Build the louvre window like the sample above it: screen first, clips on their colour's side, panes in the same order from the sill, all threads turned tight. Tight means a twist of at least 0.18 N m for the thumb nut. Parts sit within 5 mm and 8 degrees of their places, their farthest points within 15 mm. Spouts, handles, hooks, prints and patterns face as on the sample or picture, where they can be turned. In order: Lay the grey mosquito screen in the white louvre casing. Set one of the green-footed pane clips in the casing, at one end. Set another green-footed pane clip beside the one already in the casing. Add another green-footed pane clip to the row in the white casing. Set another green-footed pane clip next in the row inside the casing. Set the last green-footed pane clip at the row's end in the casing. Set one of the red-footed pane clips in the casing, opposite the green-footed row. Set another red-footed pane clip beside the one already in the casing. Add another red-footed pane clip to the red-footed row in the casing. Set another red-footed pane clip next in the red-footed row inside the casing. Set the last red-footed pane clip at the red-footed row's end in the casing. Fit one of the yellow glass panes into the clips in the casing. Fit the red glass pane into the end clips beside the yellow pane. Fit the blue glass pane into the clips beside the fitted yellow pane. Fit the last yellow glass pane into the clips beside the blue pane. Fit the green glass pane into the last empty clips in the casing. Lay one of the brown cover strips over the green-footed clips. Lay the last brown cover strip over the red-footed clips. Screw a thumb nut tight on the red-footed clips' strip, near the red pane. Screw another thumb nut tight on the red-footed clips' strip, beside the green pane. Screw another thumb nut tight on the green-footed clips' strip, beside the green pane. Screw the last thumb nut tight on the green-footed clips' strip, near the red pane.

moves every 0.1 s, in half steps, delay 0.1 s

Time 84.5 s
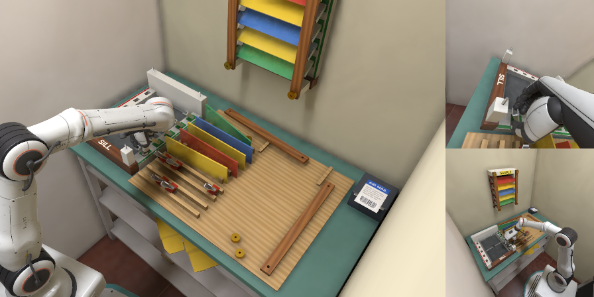C546 R430737484493600501449496586026t521543676i534590678m509590678r486558591l469556581e394639383

Rr500500502l500500502
R500488497l501500502
R500468497
R506452489501500498500l501499501
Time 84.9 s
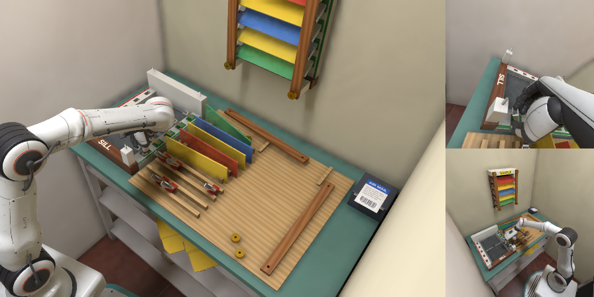C546 R430737484493600501449496586026t521543676i534590678m509590678r486558593l469556583e393639383

R514448473505500497500
R527452450509502495500t500499500m500501500
R541458427513502490500
R551468412517502488500
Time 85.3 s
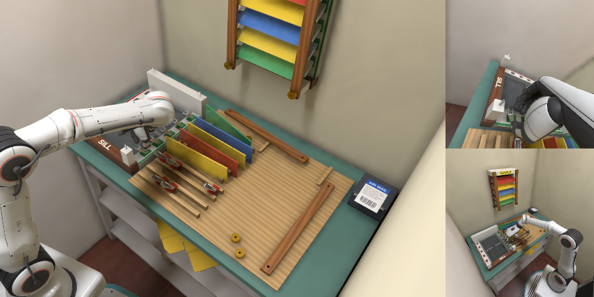C546 R435725476497600507450493586027t521543676i534590678m509591678r486557594l470555584e387636373

R551476405519502487500
R553484406519504487500
R551492408519502487500
R549500414514502489500
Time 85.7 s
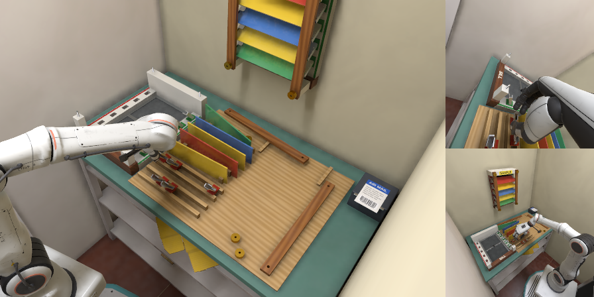C546 R445720460506598521451485586027t521542676i534590678m509591678r486557594l470555584e381634365

R545504426510502490500
R534514445506502492500
R522526464503500497500
R511530480500500497500
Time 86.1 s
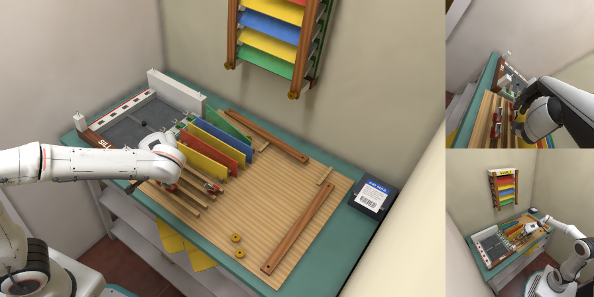C546 R456722444514594532451478584027t521542676i534590678m509591678r486557594l470555584e378634362

R505526491498500499500
R500516497
hold
hold
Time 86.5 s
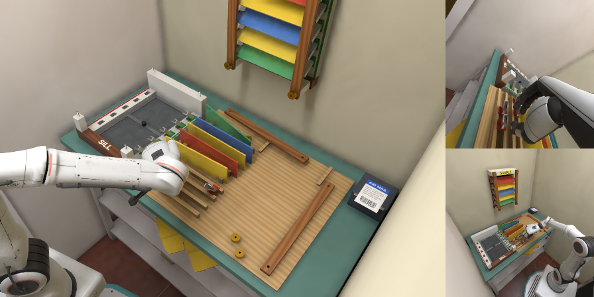C546 R457727442515594532450479584027t521542676i534590678m509591678r486557594l470555584e379634362

hold
R501512496500504500500
R503526493500506500500
R502534494500504500500
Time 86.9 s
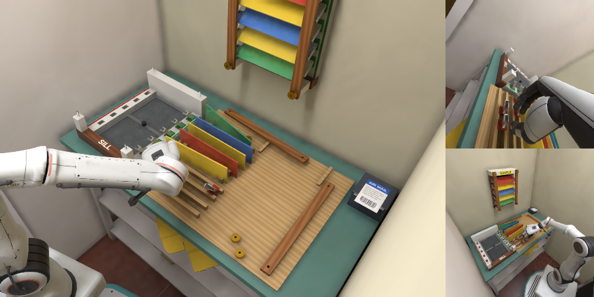C546 R457729441515594532452479585027t521542676i534590678m509591678r486557594l470555584e379634362

R500534497
R498530499
R500520500t500502500i500499500m500497500
R499510502t500508500i500493500m500492500
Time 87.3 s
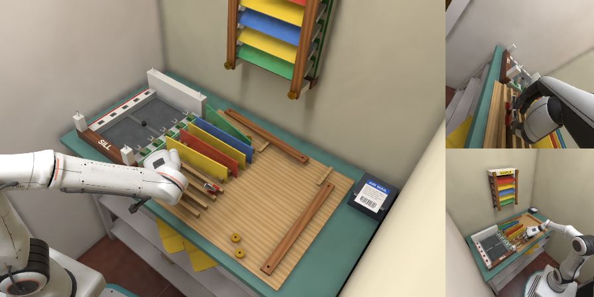C546 R457735441515594532453479586027t521542676i534590678m509591678r486557594l470555584e381634363

Rt500505501i500495501m500496500
R497500500t501504499i499499500m500498499r500500499l500500499
Rt501508497i499497498m500497498r500500496l501501497
R500500500t502514495i498494497m500494497l501501496
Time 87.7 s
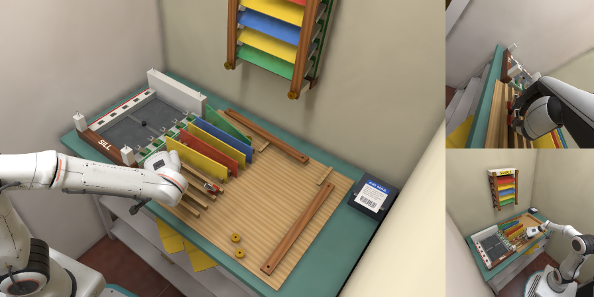C546 R457736441516594531453479586018t521547677i534586678m509586678r486557593l470555584e382634363

Rt501511497i499493498r500500496l501501496
Rr500500496l501501496
Ri499492498r500501496
R498488499i498491497r500501496l500501497
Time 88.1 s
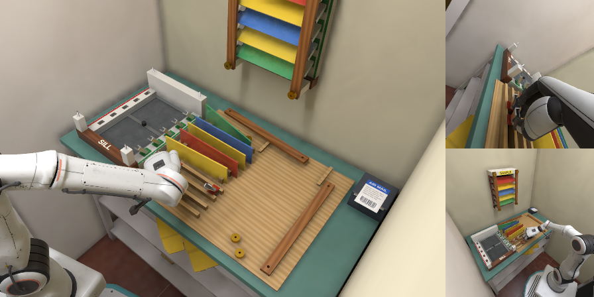C546 R457737441516594531453479586011t521552675i534587678m509580675r486557588l470557579e382634363

R498466499i498490497m500499500r500501496l500501497
R499446502
R497432503r500501496l500501497
R488420511
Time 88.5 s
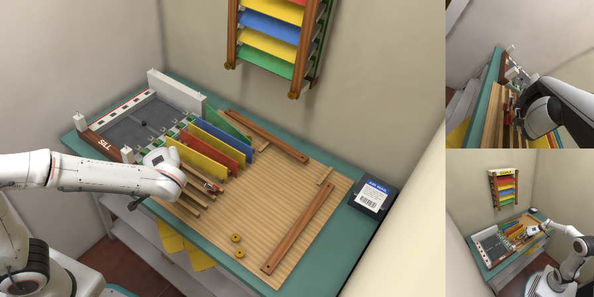C546 R457728441516594532453479586011t520551675i533587678m509579675r486558583l470558575e377634362

R475414524
R459424541502498501500t502509498r499502498l500501499
R442446559
R431466573503498500500
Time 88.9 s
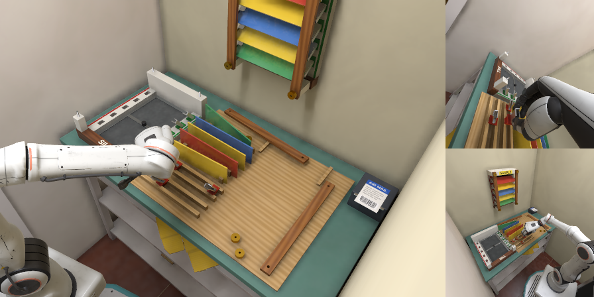C546 R452713446515594532453479585011t520551675i533587678m509579675r486559581l469559573e371634359

R425484576504498501500
R423496576504496501500
R423506576504496501500
R423510579
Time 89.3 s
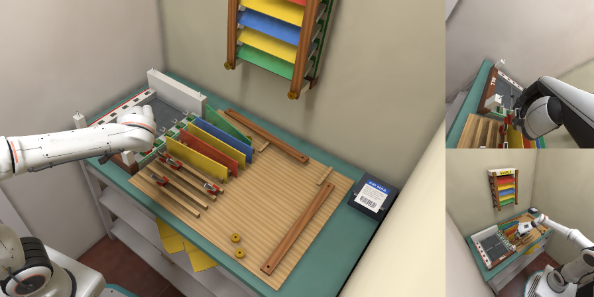C546 R436708463515593532451478585011t520551676i533587678m509579675r485560580l469560573e367635355

R424512578506498502500
R423514576
R423518576507496501500
R425518576
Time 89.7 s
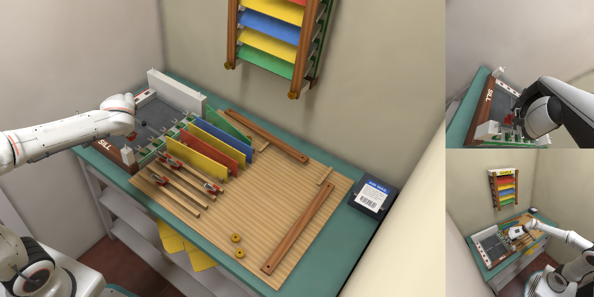C546 R419711480514593533450477584010t520551676i533587678m509579675r485560580l469560573e370635354

R425520576
R427518575504498501500
R424522575506496502500
R425524576
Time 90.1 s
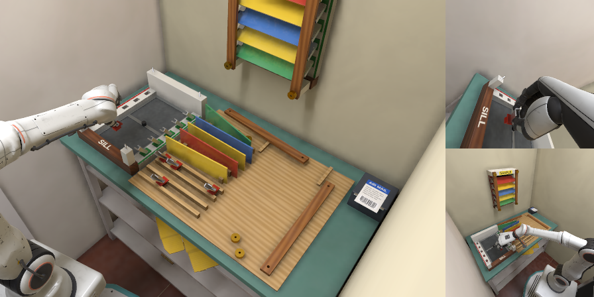C546 R400715499513593535448476582010t520551676i533587678m509579675r485560580l469560573e375634362

R425524576504498501500
R431524570504498501500
R438526561
R453528549504498501500
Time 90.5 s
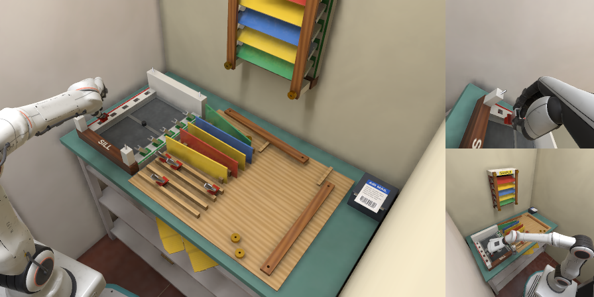C546 R385720513512592536448475581010t520551676i533587678m509579675r485560580l469560573e377635370

R468532533504498501500
R485532516
R496528502
R501518498
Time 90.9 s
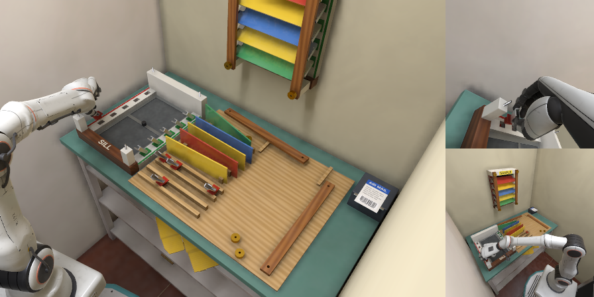C546 R377726522511592538447474581010t520551676i533587678m509579675r485560580l469560573e378636379

hold
hold
hold
hold
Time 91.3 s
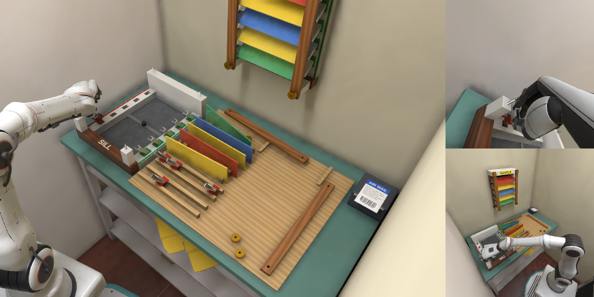C546 R377729522511592538447473580010t520551676i533587678m509579675r485560580l469560573e378636380

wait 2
R497506500495508496500
R496512502491516492500
R496508505493514492500
R501502506
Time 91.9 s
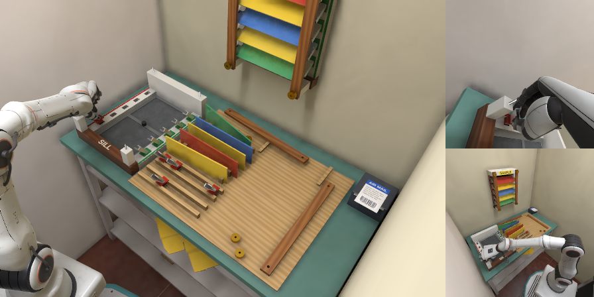C546 R377731522517593533452478585010t520551676i533587678m509579675r485560580l469560573e377636381

R503502505
R502504504
R502506501
R501510496
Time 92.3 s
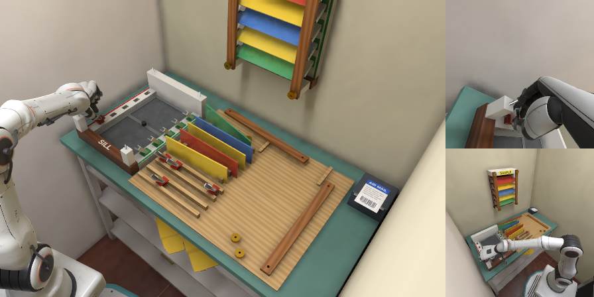C546 R378732523518593533453479586010t520551676i533587678m509579675r485560580l469560573e377637382

R499514494
R499520494
R500516497
hold
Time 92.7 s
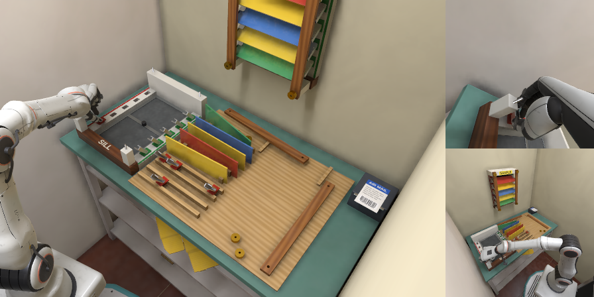C546 R377736523518593533453479586010t520551676i533587678m509579675r485560580l469560573e377637383

R501498498
hold
Ri499490497m500499500r500501499
Rt501504499i499495499
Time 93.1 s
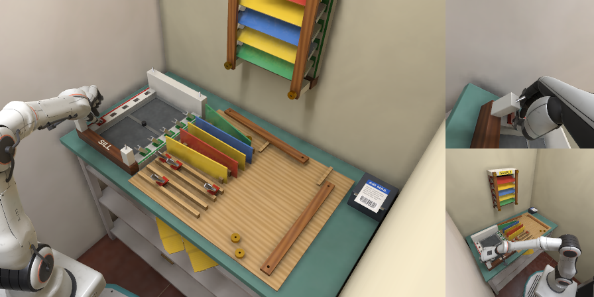C546 R377736523518593533453479586010t520552676i534586678m509579675r485561580l469560573e377637384

Rt500499500i499500500m500501500r500499500
Ri499501500m500502500r500499500
Rt500498500i500502500m500503500
Rt500498500i500502500m500503500
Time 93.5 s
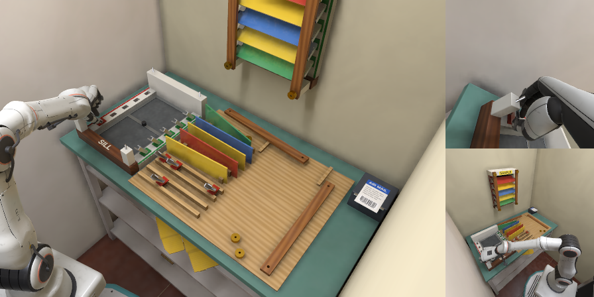C546 R377736523518593533453479586014t519550676i533588678m509580675r486560580l469560572e377637384

Rt500497500i500503500m500504500
hold
Rt501497500m500504501r500499502l501498503
Rt501497501i500499500m500504502r500499505l500498504
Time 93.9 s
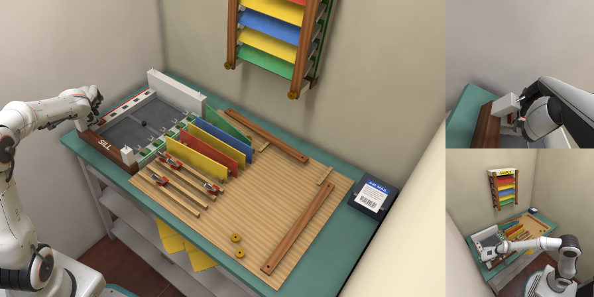C546 R377736523518593533453479586020t519547676i533591678m509584675r486560580l469560573e377637384

Rt502497501m500505503r500499505l501497508
Rr500498509l500499505
Rt501499500r500499507l500500504
Rt500499500m500501500r500499506l501500502
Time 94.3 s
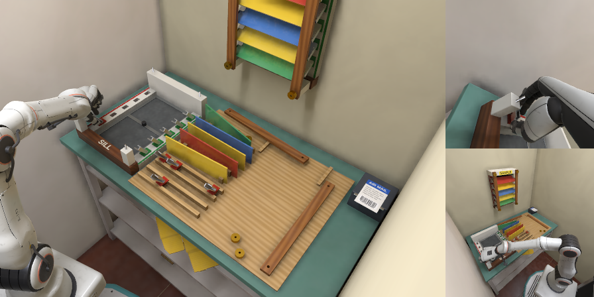C546 R377736523518593533453479586025t521544677i533590678m509589678r486557590l469557580e377637384

Rr500500503l501500502
Rr500500503l501500502
R501486498l500500502
R501466498r500500501
R513458493l501499501
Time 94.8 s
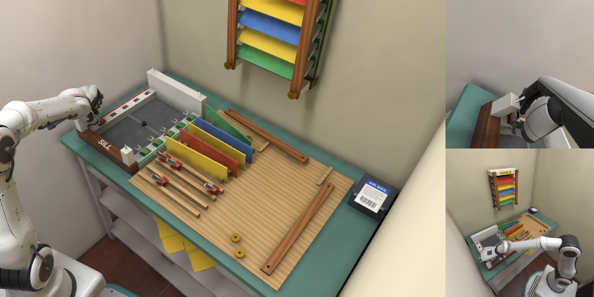C546 R377736523518593533453479586026t521543677i533590678m509590678r486557594l469557583e377637383

R534462484m500501500l501499501
R558474470t500499500i501501500
R577484459497500500500
R587490450497502500500
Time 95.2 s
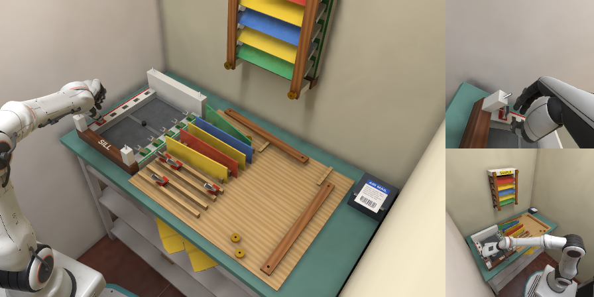C546 R384728520518593533453479586026t521543677i533590678m509591678r486557594l470556584e378636378

R587492444
R587494437497502497500
R583494436
R578494432496502499500
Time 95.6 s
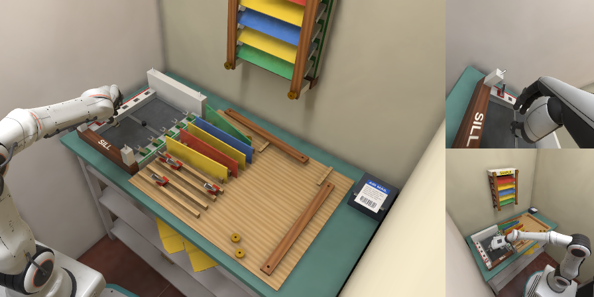C546 R406726507519593532454480586028t521542677i534591678m509591678r486557594l470556584e379635369

R574494428494502498500
R572494424
R570492423
R567494420494502498500
